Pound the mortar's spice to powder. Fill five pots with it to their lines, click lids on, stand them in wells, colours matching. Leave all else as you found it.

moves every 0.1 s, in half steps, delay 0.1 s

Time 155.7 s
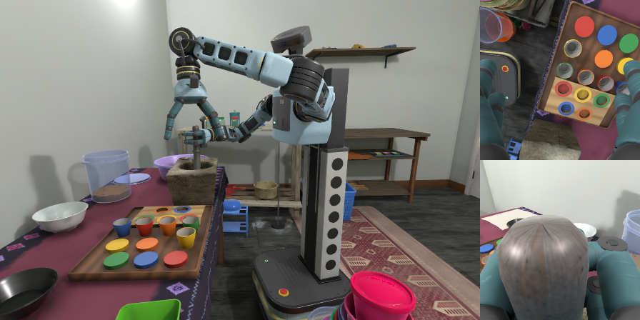C514 R438540509432500426426500568000t519512614i519483584m481480581r481511604e501549622 L469522409505599485405500468112t519566631i519434631m481434631r481566631e539492409

hold
hold
hold
R501500502
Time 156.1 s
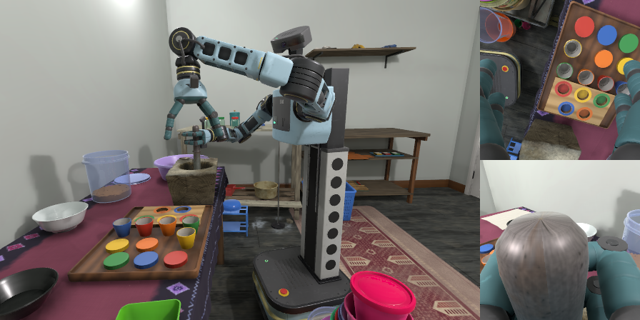C514 R438541509432500426426500568000t519512614i519483584m481480581r481511604e501549621 L469522408505599485405500468112t519566631i519434631m481434631r481566631e539492409

hold
hold
Rm500501508r500500504
Rr500490510
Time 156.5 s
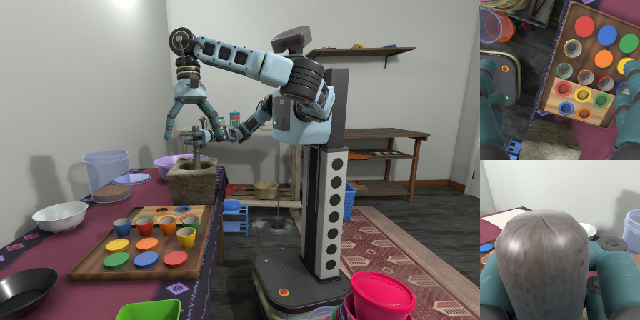C514 R438541509432500426426500568000t519512614i519483584m481480581r481511605e502549621 L469522408505599485405500468112t519566631i519434631m481434631r481566631e539492409

Rr500488510
Rm500501508r500487510
Rm500501508r500486509
Rm500501508r500486508
